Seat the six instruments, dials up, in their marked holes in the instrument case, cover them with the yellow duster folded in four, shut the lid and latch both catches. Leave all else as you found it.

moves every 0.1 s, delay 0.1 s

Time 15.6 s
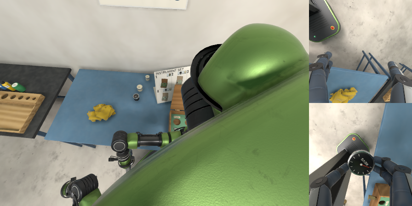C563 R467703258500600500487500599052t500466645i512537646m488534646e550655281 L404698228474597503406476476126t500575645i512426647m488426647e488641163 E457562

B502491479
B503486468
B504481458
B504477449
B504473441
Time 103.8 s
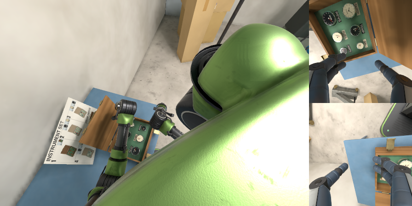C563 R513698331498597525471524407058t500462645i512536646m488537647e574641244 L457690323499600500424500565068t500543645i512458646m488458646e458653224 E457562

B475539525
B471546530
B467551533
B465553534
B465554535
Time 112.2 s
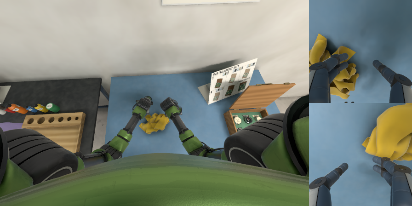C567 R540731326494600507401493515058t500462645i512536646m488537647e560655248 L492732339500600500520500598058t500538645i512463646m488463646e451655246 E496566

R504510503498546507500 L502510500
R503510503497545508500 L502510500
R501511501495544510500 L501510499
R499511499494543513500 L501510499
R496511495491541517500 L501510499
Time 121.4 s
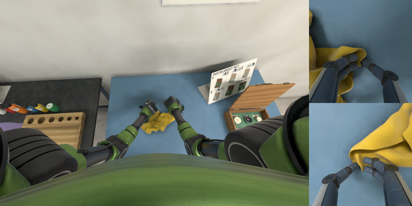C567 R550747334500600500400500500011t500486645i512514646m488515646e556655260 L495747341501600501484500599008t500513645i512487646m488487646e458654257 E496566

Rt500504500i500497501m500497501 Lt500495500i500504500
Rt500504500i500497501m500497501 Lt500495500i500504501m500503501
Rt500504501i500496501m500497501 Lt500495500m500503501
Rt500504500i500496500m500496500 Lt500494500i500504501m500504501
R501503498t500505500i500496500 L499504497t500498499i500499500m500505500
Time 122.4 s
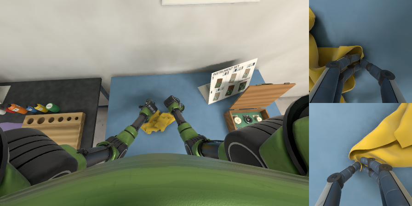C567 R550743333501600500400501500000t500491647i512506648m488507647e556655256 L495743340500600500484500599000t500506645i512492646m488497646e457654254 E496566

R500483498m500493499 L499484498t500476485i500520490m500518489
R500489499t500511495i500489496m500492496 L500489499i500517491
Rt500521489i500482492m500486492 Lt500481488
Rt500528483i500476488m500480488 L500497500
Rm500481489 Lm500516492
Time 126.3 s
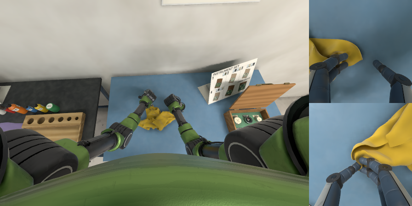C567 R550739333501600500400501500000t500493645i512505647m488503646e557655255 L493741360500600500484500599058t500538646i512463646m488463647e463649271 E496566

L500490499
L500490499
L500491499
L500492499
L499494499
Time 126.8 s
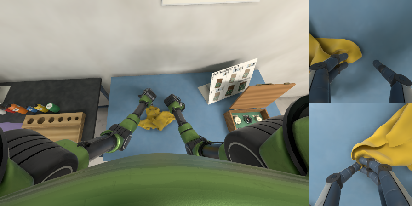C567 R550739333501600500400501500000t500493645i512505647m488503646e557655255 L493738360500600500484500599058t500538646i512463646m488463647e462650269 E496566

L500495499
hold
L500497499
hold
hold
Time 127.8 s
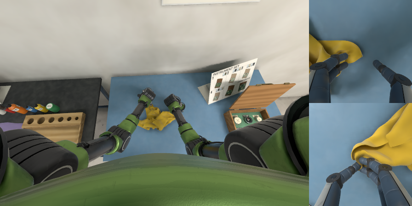C567 R550739333501600500400501500000t500493645i512505647m488503646e557655255 L491736358500600500496500600058t500538646i512463646m488463647e459652265 E496566

L490499492501520500500
L494499495501512500500
hold
hold
hold
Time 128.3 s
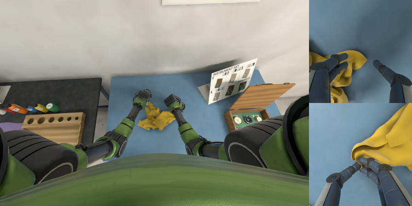C567 R550739333501600500400501500000t500493645i512505647m488503646e557655255 L488736356500600501518499598058t500538646i512463646m488463647e456653262 E496566

hold
hold
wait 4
L502508501t500495500i500505500m500505500
L504516504
L504518505t500495500i500505500m500505500
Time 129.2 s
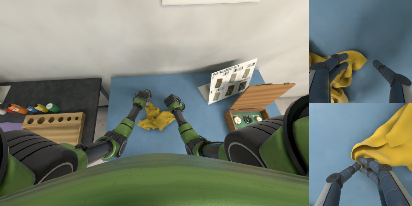C567 R550739333501600500400501500000t500493645i512505647m488503646e557655255 L489738357500600500518500598052t500535646i512466647m488466647e457652263 E496566

L504515505t500495500i500505500m500505500
L502516503t500495500i500505500m500505500
L501518502t500495500i500505500m500505500
L500517499t500495500i500505500m500505500
L500513499t500495500i500505500m500505500
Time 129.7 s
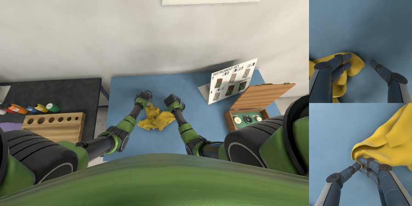C567 R550739333501600500400501500000t500493645i512505647m488503646e557655255 L490746358500600500519500598039t500529646i512472647m488473647e459651268 E496566

L500507499t500495500i500505500m500505500
Lt500495500i500505500m500505500
Lt500495500i500504500
Lt500495500i500504501m500504501
Lt500495500i500504501m500504501
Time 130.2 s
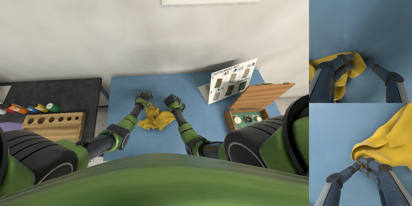C567 R550739334501600500400501500000t500493645i512505647m488503646e557655256 L490747359500600500519499598026t500522646i512478646m488479646e460650270 E496566

Lt500495500i500504501m500504501
Lt500495500i500504500m500504500
L499504498500500500500t500495500i500504500m500505500
Lt500495500i500504500
Lt500495500i500504501m500504501
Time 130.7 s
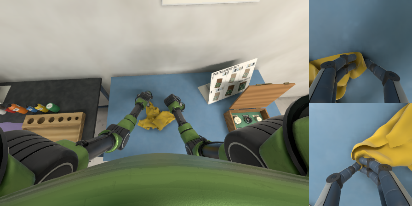C567 R550739334501600500400501500000t500493645i512505647m488503646e557655256 L490746359500600500519499598015t500516646i512483646m488484646e460650270 E496566

Lt500495500i500504501m500504501
Lt500495500i500504501m500504501
Lt500495500i500504500m500504500
Lt500495500i500504500m500505500
Lt500495500i500504500m500504500
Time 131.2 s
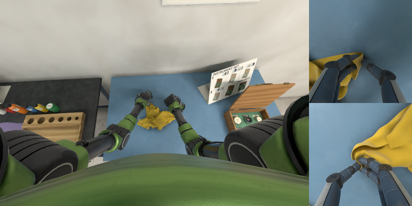C567 R550739334501600500400501500000t500493645i512505647m488503646e557655256 L490746359500600501519499598001t500508646i512489646m488491646e460650270 E496566

Lt500495500i500504500m500504500
L498499496t500494500i500504500m500505500
L498494495i500505500m500505500
L498487496t500499499i500505500m500506500
R500499499 L499481498i500506499m500507499
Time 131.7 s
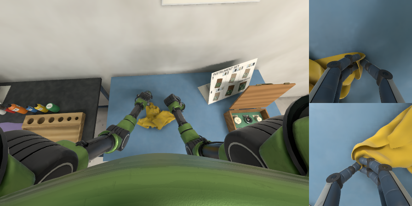C567 R550739333501600500400501500000t500493645i512505647m488503646e557655255 L490745358500600500518500598000t500506647i512492647m488493648e459651268 E496566

L500480499i500507499
L500484499i500506499
L500490499t500486494i500507496m500510495
L500494500t500476488i500514492m500517491
Lt500470482i500519488m500522487
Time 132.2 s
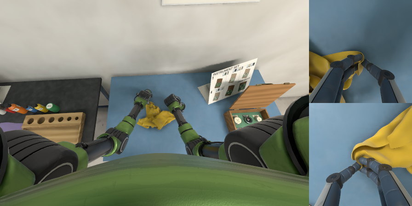C567 R550739333501600500400501500000t500493645i512505647m488503646e557655255 L490739358500600500519500598000t500508647i512496647m488496648e458652266 E496566

hold
hold
Li500518490
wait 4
R499488502500496500500 L498488499504500501500
R499475504500493500500 L495474499510499503500
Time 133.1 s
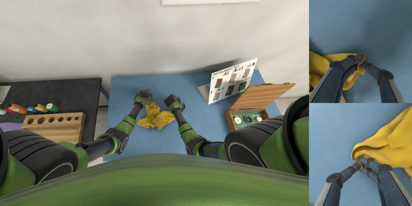C567 R550738333501600500400501499000t500493645i512505647m488503646e557655255 L490738358500600501518499598000t500506646i512497645m488496647e458652265 E496566

R498459508500489500500 L493458498516498504500
R497448509500486500500 L491448497520498506500
R497441511500484500500 L490442498523499507500
R497439511500483500500 L489440498524501508500
R497439512500482500500 L489439499523503509500
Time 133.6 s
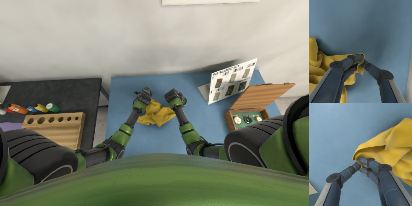C567 R549720337500600500402500482000t500493645i512505647m488503646e558655253 L487721359493597524518477596000t500506646i512497645m488496647e454654252 E496566

R497438513500482500500 L489438499522505511500
R497435514500482500500t500525485 L489436500521506512500
R496432514500481500500 L489433499520506512500
R495430516500480500500 L487431500519505512500
R494430518500479499500 L485430501518504512500
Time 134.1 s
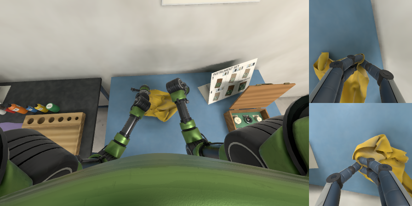C567 R547691344500600500411500454000t500493645i512505647m488503646e557655256 L481691360481581555531452582000t500505645i512497645m488496647e447655238 E496566

R492431523500478499500 L482432503518501511500
R490433527501477500500 L480435505518497510500
R488435531503478500500 L478436507518495508500
R487436532506480500500 L477438508518493507500
R486437532509483500500 L476438508518493506500
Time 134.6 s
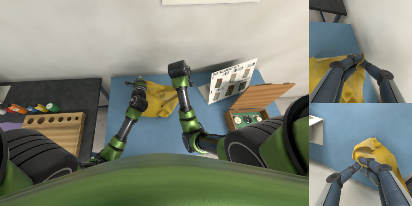C567 R543663355500600503429502429000t500494645i512505647m488503646e552653271 L473664362469562572536437569000t500505645i512497645m488496647e445655234 E496566

R485437532510484500500 L476438507517492505500
R484437533509483500500 L476438507513492503500
R485438533506481500500 L477439507509492501500
R487446529504482499500 L480447507506493500500
R490458523502485499500 L485457505503495499500
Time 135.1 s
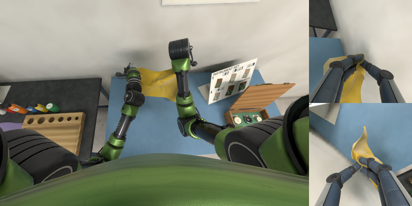C567 R537640368498599513447510416000t500494645i512505647m488503646e548648285 L464641366460548578532428561000t500505645i512497645m488496647e447655236 E496566

R493473514501490499500 L491473502502497499500
L495485500501498500500
hold
hold
hold
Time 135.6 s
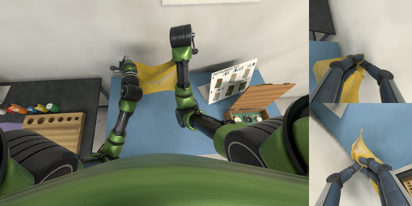C567 R535632373498599514457511411000t500494645i512505647m488503646e545643294 L461632367457547577530427561000t500505645i512497645m488496647e449655241 E496566

hold
R500499500
hold
hold
hold
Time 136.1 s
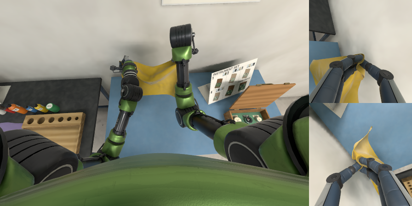C567 R535632373498599514457511411000t500494645i512505647m488503646e545643294 L461632367457547577530427561000t500505645i512497645m488496647e449655241 E496566

hold
hold
hold
hold
hold
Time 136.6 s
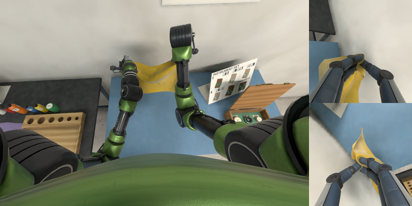C567 R535632373498599514457512411000t500494645i512505647m488503646e545643294 L461632367457547577530427561000t500505645i512497645m488496647e449655241 E496566

hold
hold
hold
hold
hold
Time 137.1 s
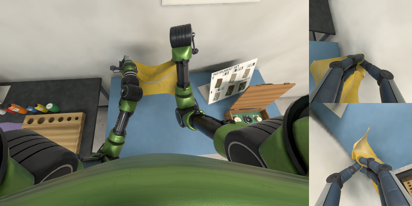C567 R535632373498599514457512411000t500494645i512505647m488503646e545643294 L461632367457547577530427561000t500505645i512497645m488496647e449655241 E496566

hold
hold
hold
hold
hold
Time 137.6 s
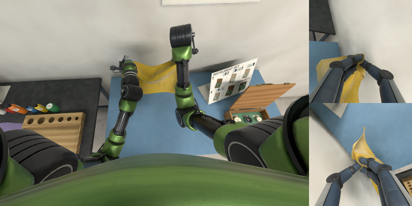C567 R535632373498599514457512411000t500494645i512505647m488503646e545643294 L461632367457547577530427561000t500505645i512497645m488496647e449655241 E496566

hold
hold
hold
hold
hold
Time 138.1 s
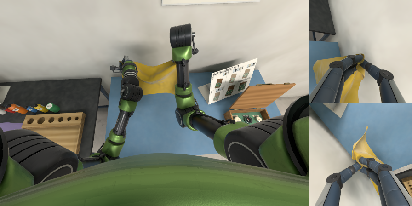C567 R535632373498599514457512411000t500494645i512505647m488503646e545643294 L461632367457547577530427561000t500505645i512497645m488496647e449655241 E496566

hold
hold
hold
hold
hold
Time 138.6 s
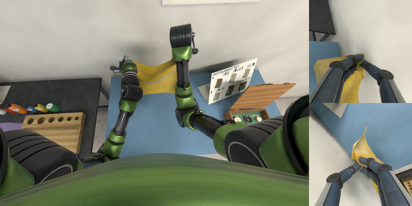C567 R535632373498599514457512411000t500494645i512505647m488503646e545643294 L461632367457547577530427561000t500505645i512497645m488496647e449655241 E496566

hold
hold
hold
hold
hold
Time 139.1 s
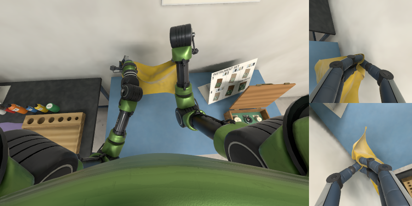C567 R535632373498599514457512411000t500494645i512505647m488503646e545643294 L461632367457547577530427561000t500505645i512497645m488496647e449655241 E496566

hold
hold
hold
R506508491498500500500 L496508491500497496500
R513519482496501499500 L491518483499494492500
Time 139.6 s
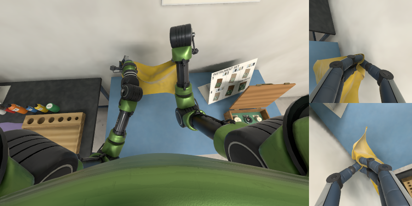C567 R535632373498599513457511411000t500494645i512505647m488503646e545643294 L460633366457547577529426561000t500505645i512497645m488496647e449655240 E496566

R521531472494501499500 L486530472498491488500
R526539464493501498500 L482537464497489485500
R528542458493502497500 L482541458496487483500
R526542454494504496500 L483540455496487482500
R520537452496506495500 L488536454495488483500
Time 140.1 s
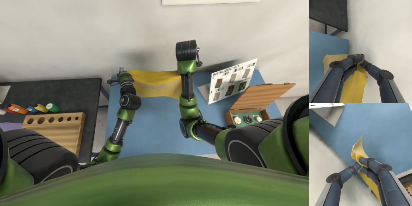C567 R545647359501600505455505411000t500494645i512505647m488503646e552650278 L454648353458559568503426567000t500505645i512497645m488496647e443654228 E496566

R513532451499507493500 L492531453494490484500
R508528449502509491500 L496527451492491484500
R504525448505510490500 L499525449491491484500
R503525447506511489500 L500524449490491484500
R502525447507511489500 L501525449489491485500
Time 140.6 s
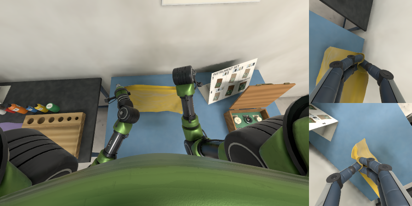C567 R549660339513599507445513418000t500494645i512505647m488503646e558655254 L453660333465575556478435573000t500505645i512497645m488496647e434651216 E496566

R503527449507512490500 L502526451487491488500
R503529450506512492500 L503528452484491492500
R504531453505511495500 L503530454481492497500
R504532454503510498500 L503531456478493500500
R504533455502507499500 L503532457478495499500
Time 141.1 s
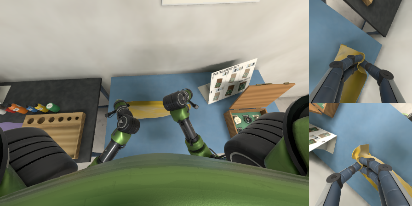C567 R550672319525596512434526429000t500494645i512505647m488503646e571653233 L454672313469588535462455581000t500505645i512497645m488496647e427648213 E496566

R503534455 L502533457479496497500
R503534454499499500500 L501533455482498491500
R503535453498495501500 L500533454484499486500
R504534453496494505500 L500533453487500483500
R504534453494494509500 L501533454489500482500
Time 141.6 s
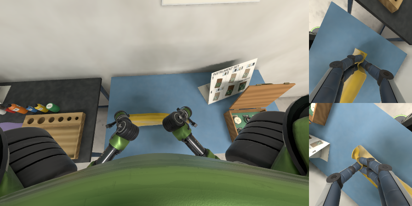C567 R552685300524596513435526428000t500494645i512505647m488503646e589646222 L454686295480597511456481588000t500505645i512497645m488496647e420643206 E496566

R505533453492496514500 L501532454491500484500
R505532454491498518500 L501532454493499485500
R505531454492501521500 L501531455494498484500
R504530455493504523500 L501531455495496483500
R503529455496506524500 L500530457496494481500
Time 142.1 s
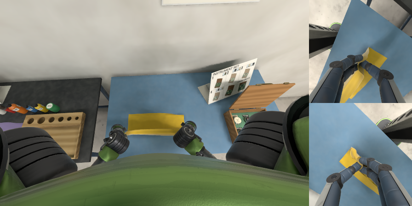C567 R553699282501600503434503425000t500494645i512505647m488503646e603633208 L455699276503600501452500588000t500505645i512497645m488496647e411631192 E496566

R503528457498508523500 L500528458496493480500
R503524463500508520500 L501524464497493481500
R502519471500507516500 L502518471498494484500
R501512481500505511500 L502511483499496489500
L502506492
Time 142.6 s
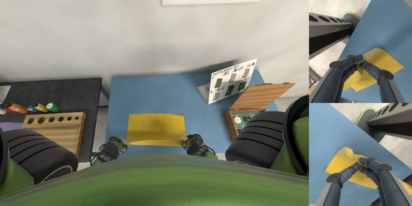C567 R554708269476597504429485432000t500494645i512505647m488503646e610619197 L456708262526597498447516583000t500505645i512497645m488497647e425620173 E496566

R500503497500501503500
R499501500 L500501501
hold
hold
hold
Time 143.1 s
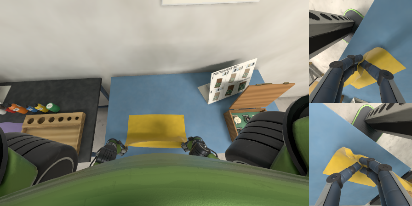C567 R554708267473596504428483432000t500494645i512505647m488503646e610618195 L456709261528596498446517583000t500505645i512497645m488497647e432620170 E496566

hold
hold
hold
L500500502
L500501503
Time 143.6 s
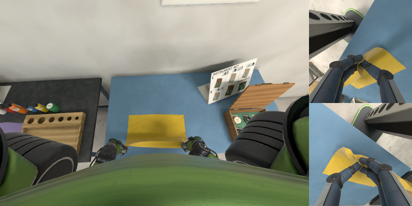C567 R554708267473596504428483432000t500494645i512505647m488503646e610618196 L456709262528596498446517583000t500505645i512497645m488497647e432620170 E496566

hold
hold
hold
R499502511500498497500 L500501512501502503500
R499503523501495494500 L500503523503505506500
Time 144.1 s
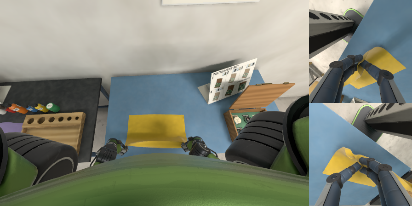C567 R554709268474596504429483432000t500494645i512505647m488503646e608618195 L456709263527596498447516583000t500505645i512497645m488497647e431621172 E496566

R498506539501492489500 L500506540504509510500
R498507553501489486500 L499508553504512513500
R499510563500487484500 L500510564503514516500
R500512568499486483500 L501512569502514517500
R501517566498488486500 L502516567501512514500
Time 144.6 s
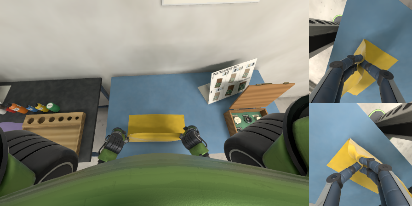C567 R554712285489599502436495423000t500494645i512505647m488503646e589631195 L456712281512599500457505590000t500505645i512497645m488497647e428632185 E496566

R502521561498492490500 L501521562501508510500
R502525555 L499525555500505505500
R501528551 L498528551
R501530549501499499500 L497530549
R501531548 L498531548
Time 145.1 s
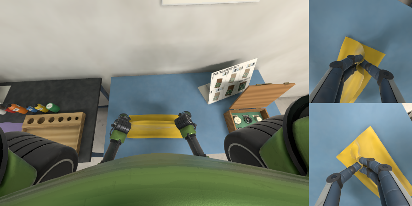C567 R554721309500600499443499418000t500494645i512505647m488503646e572647213 L456722304501600499466501594000t500505645i512497645m488497647e438647205 E496566

R501530544 L498530544
R501529539 L499529539501500501500
R501528532 L499527532
R501527526 L499527526
R501526517 L499527518
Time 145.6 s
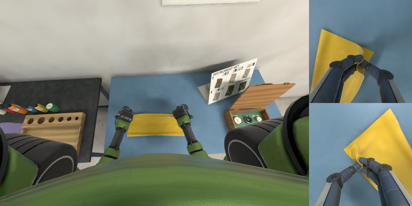C567 R554734325500600500444500417000t500494645i512505647m488503646e564653229 L455734321500600500466500594000t500505645i512497645m488496647e445653222 E496566

R500526509 L500526510
R500522503 L500522503
R500518499 L500517498
R500511497 L500511497
R500506497 L500507497
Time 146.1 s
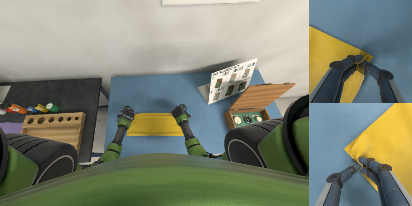C567 R554744329500600500444500417000t500494645i512505647m488503646e562654236 L455744324500600500466500594000t500505645i512497645m488496647e447654229 E496566

hold
R500501499
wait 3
Rt500517490i500486493m500490494 Lt500483489i500510494m500514492
Rt500492499i500510500m500513501 Lt500508499i500487500m500490499
Rt500474502i500531501m500535502 Lt500531502i500469502m500471501
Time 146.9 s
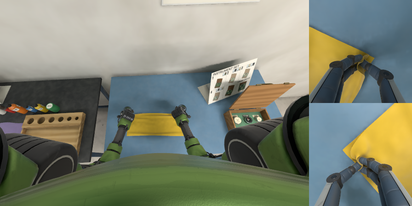C567 R554745329500600500444500417000t500494645i512505647m488503646e562654237 L455745324500600500466500594000t500505645i512497645m488496647e447655230 E496566

Rt500467502i500537500m500533502 Lt500538502i500462502m500466501
Rt500469501i500531499m500531500 L500499500t500532501i500469501m500471501
Rt500481499i500519498m500527496 Lt500517499m500481499
Ri500508499m500516498
Ri500502500m500504500 Lm500495499
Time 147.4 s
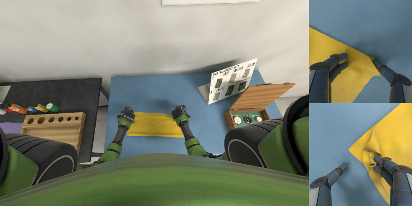C567 R554745329500600500444500417069t500458646i512543646m488544646e562654237 L455745324500600500466500594066t500543646i512459647m488460647e447655230 E496566

Rm500496501
hold
hold
hold
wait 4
R500495499 L500496499
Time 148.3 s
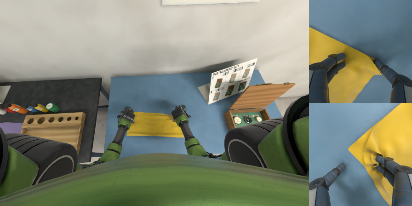C567 R554745329500600500444500417071t500456645i512543646m488544646e562654237 L455745324500600500466500594070t500544646i512457647m488457647e447655230 E496566

R500489499 L500490499
R495479499500506501500 L500479495500496499500
R488470498500513502500 L500467490500491499500
R478472498499525503500 L501467478499480498500
R468481497499536505500 L501474466499469497500
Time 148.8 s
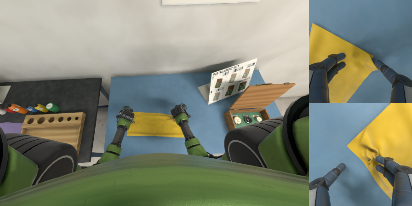C567 R551737328499600500434499425071t500456645i512543646m488543646e563654236 L455737322501600500458500591070t500544646i512457647m488457647e445654225 E496566

R462491497499543506500 L501483458500460496500
R459496498499547506500 L501487455501456495500
R458498498499548506500 L501489454501454495500
R458498499500548505500 L501489453501454495500
R459498499500548505500 L501491457501459496500
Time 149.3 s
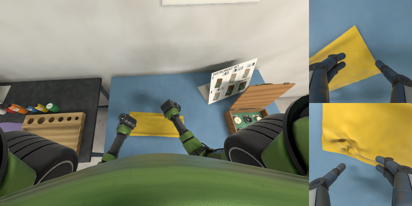C567 R534734328491600504402492479071t500456645i512543646m488543646e560655248 L456731304508600504414505551070t500544646i512457647m488457647e439651214 E496566

R459498499500548506500 L501492464501466497500
R459498499500549506500 L501495475500477498500
R459497500500549506500 L501497486500487499500
R459496500500549506500
R459496500500548506500
